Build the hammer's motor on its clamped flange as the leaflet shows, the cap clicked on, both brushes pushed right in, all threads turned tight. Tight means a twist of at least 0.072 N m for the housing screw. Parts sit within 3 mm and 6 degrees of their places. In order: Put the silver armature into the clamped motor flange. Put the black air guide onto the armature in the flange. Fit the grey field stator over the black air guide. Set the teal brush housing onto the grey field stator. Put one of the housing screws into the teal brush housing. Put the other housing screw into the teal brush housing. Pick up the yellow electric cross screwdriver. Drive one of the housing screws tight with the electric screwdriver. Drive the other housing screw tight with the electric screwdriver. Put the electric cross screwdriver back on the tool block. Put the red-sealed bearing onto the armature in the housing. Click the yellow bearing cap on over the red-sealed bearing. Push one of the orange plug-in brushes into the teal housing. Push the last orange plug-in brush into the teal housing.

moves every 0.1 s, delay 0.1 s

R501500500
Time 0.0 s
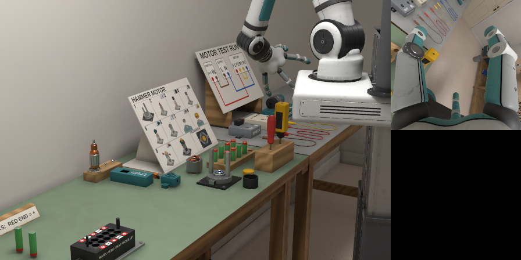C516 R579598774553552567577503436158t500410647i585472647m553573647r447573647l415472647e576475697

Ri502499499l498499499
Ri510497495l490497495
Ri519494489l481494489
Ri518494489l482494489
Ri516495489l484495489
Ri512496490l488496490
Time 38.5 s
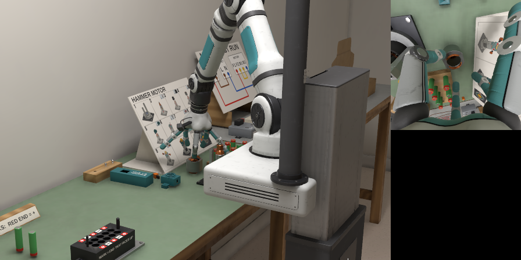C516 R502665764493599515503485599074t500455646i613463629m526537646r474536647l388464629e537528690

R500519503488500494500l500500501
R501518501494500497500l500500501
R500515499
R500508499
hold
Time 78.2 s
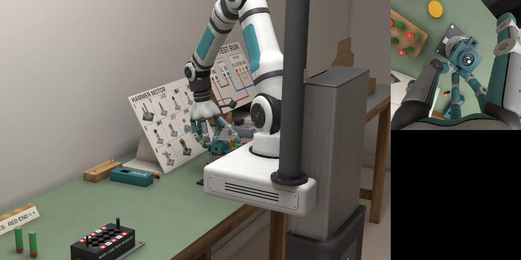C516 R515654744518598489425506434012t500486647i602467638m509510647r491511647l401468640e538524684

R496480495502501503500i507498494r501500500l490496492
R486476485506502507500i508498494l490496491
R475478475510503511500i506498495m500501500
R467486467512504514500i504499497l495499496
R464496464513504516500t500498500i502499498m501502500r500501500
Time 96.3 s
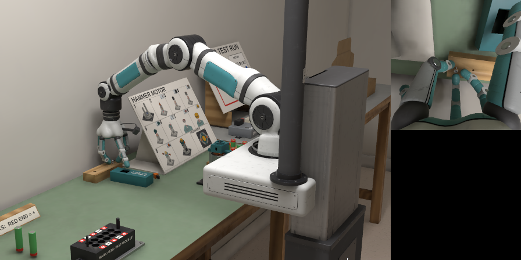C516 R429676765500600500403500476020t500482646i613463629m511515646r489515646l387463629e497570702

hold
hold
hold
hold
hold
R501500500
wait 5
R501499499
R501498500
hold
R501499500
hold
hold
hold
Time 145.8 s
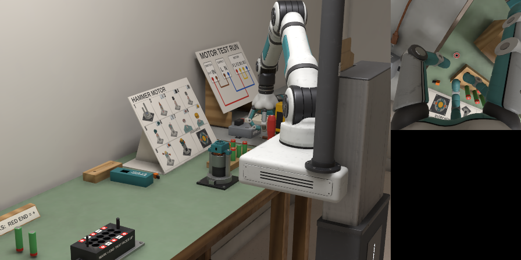C516 R570664822500600501427501431034t500471633i613464629m513518632r487518632l387463629e576546736

Rt500506499
Rt500500499m499497499r502498499
Rt500504495i498501502m495493495r505493495l504501504
Rt500500501i500500499m501500500r500500501l499500500
Rt500506498i499500501m498497498r502497498l502501502
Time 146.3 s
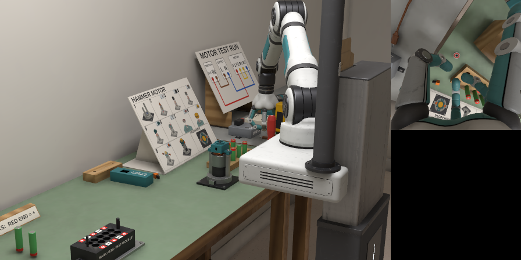C516 R570664822500600501427501431022t500477630i612464630m510514630r490514630l388464630e576546736

Rt500510496i497501503m497495497r503495497l503501503
Rt500500501i501499499m502503502r498503501l499499499
Rt500497503m503504503r497504503l497499497
Ri502499498
Ri503499497
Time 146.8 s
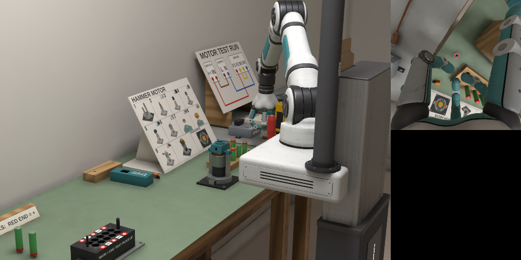C516 R570664822500600501428501431023t500480632i611464631m512516631r488516631l389464631e576546736

Rl498499498
Ri501500498l497499497
hold
Ri502500498l499500499
Ri504499496l499500499
Ri504499496
Rl498499498
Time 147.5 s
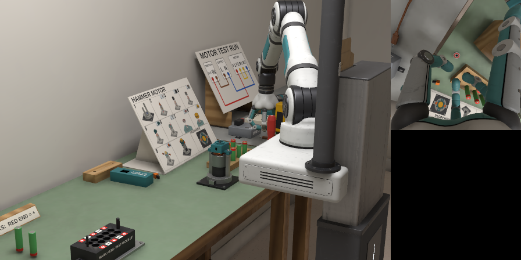C516 R570664822500600501427501431026t500479632i610464632m513517632r487517633l388464630e576546736

Ri504499496
R501500498
R500507498l499500499
R500516498499500500500
R500528498
R500535498
R500535498
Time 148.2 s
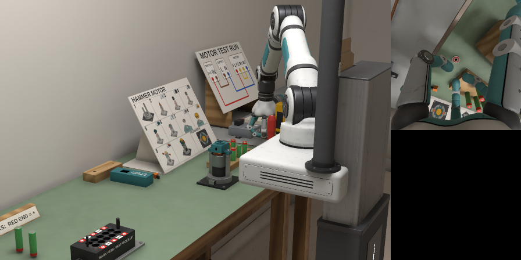C516 R570673822500600499428500431026t500479632i611464631m513517632r487517633l389464631e576550738

R500530499l498499498
R500523499
R500517498
R500509498l499500499
hold
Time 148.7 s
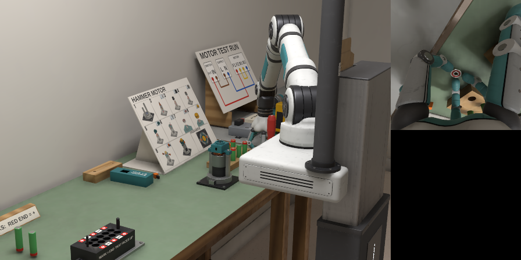C516 R570687821500600499428500431026t500479632i611464631m513517632r488517632l387463629e575558744

hold
R501500499
R502501499t500501500i502499498m499499500r501499500
Rt500505500m497496500r503496500
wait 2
Rt500499500m500500501r500500501
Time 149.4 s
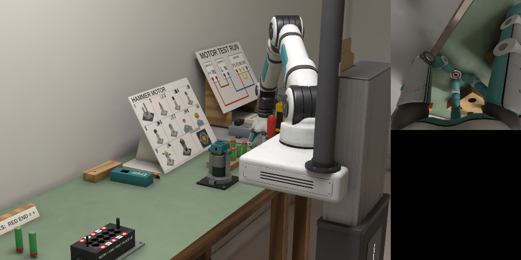C516 R570687822500600500428500431020t500482632i612464630m511515632r490515632l389464631e575559744

R501501498t500501499i500499500m499499499r501499499l500500499
Rt500502498i496501503m499498498r501498498l503501503
Rt500503498i494502505l505501504
Ri494502505l505502504
Ri494502505l506502505
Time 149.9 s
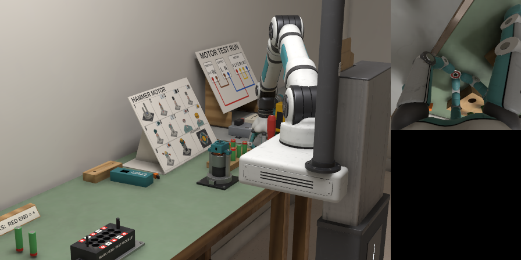C516 R570687822500600500428500431018t500483632i609464633m510514632r490514631l391465632e576559744

Ri494502505l506502505
R500499499
R497491500501500501500
R494480502502500501500i494502505l506502504
R489468505504500501500
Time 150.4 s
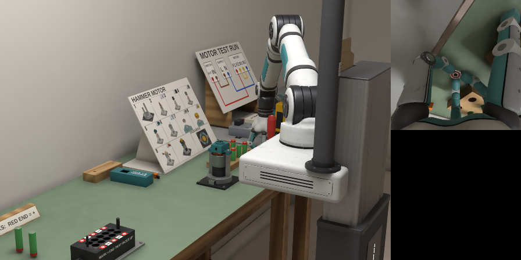C516 R570686822500600501428500431018t500483632i605466636m510514632r490514631l395466636e575558743

R485460507505500501500i497501502l503501502
R482455509506500501500i499500500l505501503
R480453510506500501500i501500499l506502504
R479452510507500502500i499501501
R478453508507500502500i496501502
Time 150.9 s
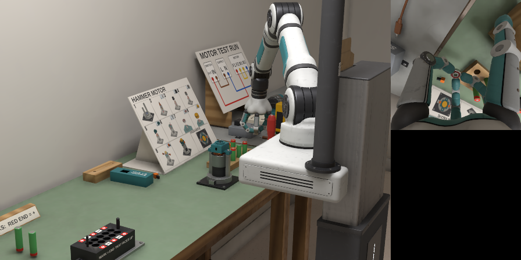C516 R562666827498599510427506431018t500483632i601467639m510514632r490514631l402468641e573547736

R476455500507500502500
R472459489507500502500i499500501l502500501
R470470475507501503500i497501501
R470481464506501504500
R472491457504501504500i500501500
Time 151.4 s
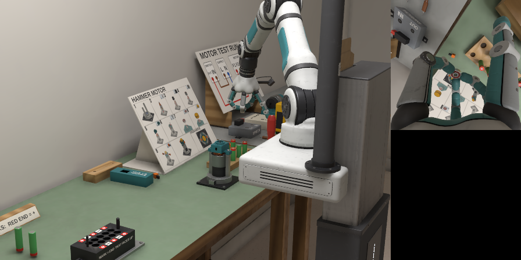C516 R547644825495597523427512433018t500483632i598468641m510514632r490514631l405469643e569534722

R474497454503501504500i498501501
R475500452502501503500
R477500452501501503500
R480500451500501502500
R483500450498501501500
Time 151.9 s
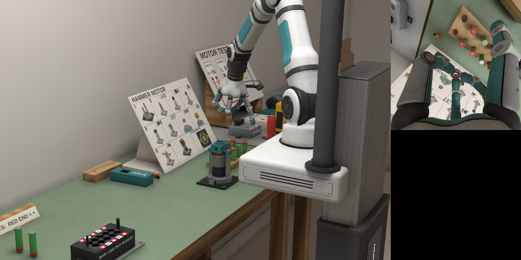C516 R533642800489595529424511435018t500483632i594470643m510514632r490514631l406469643e567523704

R486501449495501500500
R490502449493501499500
R493503449491501497500
R495503449490501497500
R496503449490501497500
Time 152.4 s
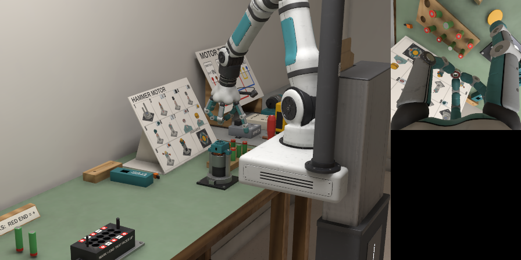C516 R526643773491597521423507436018t500483632i593470643m510514632r490514631l406469643e568517690

R496503449490501496500
R496503451490501496500
R497505455491501497500
R498506466492501498500
R498507477494500498500
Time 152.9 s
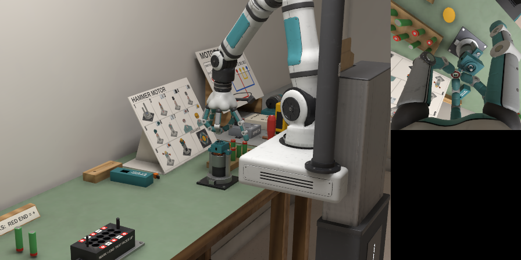C516 R524646746498600505422502437018t500483632i593470643m510514632r490514631l406469643e570515681

R499505489497500499500
hold
hold
hold
hold
